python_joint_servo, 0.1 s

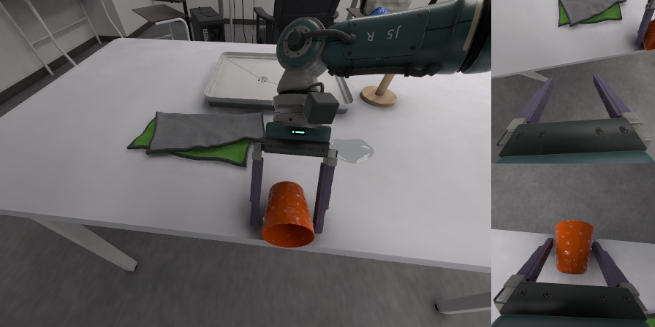R joints 28 39 -46 73 -95 92 -118, 225 -173 18, -46 45 -77, 70 71 0, 80. L joints 19 43 -31 122 -127 76 -4, 347 115 137, 35 -43 -83, -77 -64 1, 80. Torso joints 566. Camera 160 -48 298, 51 -40 -76, -62 -79 0
right.servo_j([0.487, 0.682, -0.809, 1.281, -1.662, 1.607, -2.059])
right.gripper.move(0.080)
left.servo_j([0.340, 0.750, -0.537, 2.125, -2.223, 1.318, -0.072])
left.gripper.move(0.080)
torso.move(0.566)

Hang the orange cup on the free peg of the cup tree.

right.servo_j([0.490, 0.683, -0.808, 1.280, -1.660, 1.610, -2.059])
right.gripper.move(0.075)
